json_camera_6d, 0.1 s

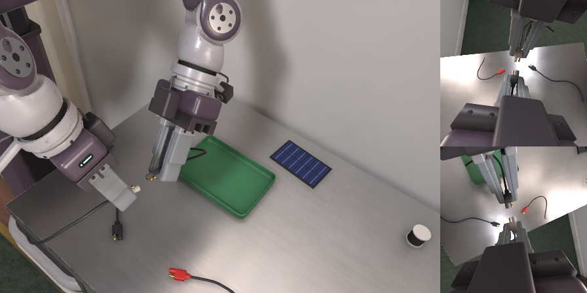R -137 65 493, 35 62 70, 67 36 -65, 16. L -82 33 533, -32 93 18, -68 -36 64, 16. Camera 1427, 7 -65 -76
{"right": {"position": [-0.137, 0.065, 0.493], "rotation": [0.655, -0.698, 0.289, 0.668, 0.357, -0.653], "gripper": 0.016}, "left": {"position": [-0.082, 0.033, 0.533], "rotation": [-0.661, -0.086, -0.746, -0.677, -0.361, 0.641], "gripper": 0.016}}

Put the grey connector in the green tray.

{"right": {"position": [-0.136, 0.061, 0.496], "rotation": [0.701, -0.664, 0.259, 0.625, 0.398, -0.672], "gripper": 0.000}, "left": {"position": [-0.078, 0.028, 0.538], "rotation": [-0.640, -0.054, -0.767, -0.705, -0.356, 0.614], "gripper": 0.000}}
